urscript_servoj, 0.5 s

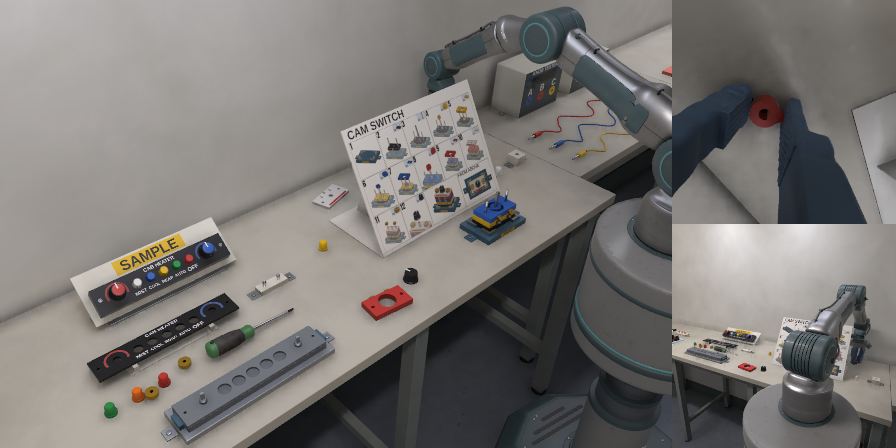R joints -3 66 58 3 59 -58, 735 47 12, -7 4 -100, -86 51 8, 29. Torso joints 169. Base. Camera -534 1135 956, 69 -41 -59, -51 -86 0
servoj([-0.0517, 1.1594, 1.0103, 0.0487, 1.0342, -1.0055])
rq_move(172)
set_torso([0.169])
set_base([0.000, 0.000, 0.0000])

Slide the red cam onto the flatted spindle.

servoj([-0.0436, 1.1399, 1.0122, 0.0460, 1.0532, -1.0112])
rq_move(202)
set_base([0.000, 0.000, -0.0001])
